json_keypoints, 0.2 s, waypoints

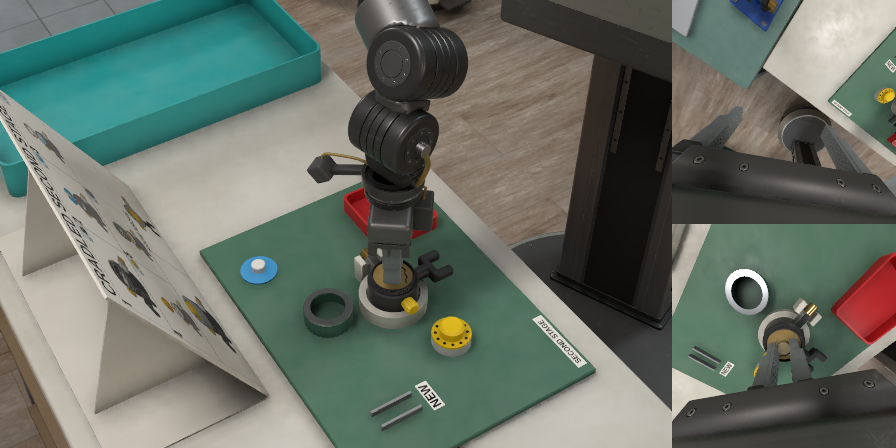R 574 -57 75, 0 0 -100, -87 -49 0, 16. L 532 343 239, 0 0 -100, 0 -100 0, 110. Camera 1307 438 1024, -56 -44 -70, -59 80 -3
{"right": {"points": [573.9, -57.6, 195.3, 589.6, -48.4, 75.4, 558.1, -66.1, 75.3]}, "left": {"points": [531.7, 343.3, 359.0, 531.6, 278.3, 239.0, 531.6, 408.3, 239.0]}}

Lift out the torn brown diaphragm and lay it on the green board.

{"right": {"points": [573.1, -61.6, 213.1, 582.0, -56.2, 93.2, 564.4, -66.1, 93.1]}, "left": {"points": [531.8, 343.3, 359.0, 531.8, 278.3, 239.0, 531.6, 408.3, 239.0]}}
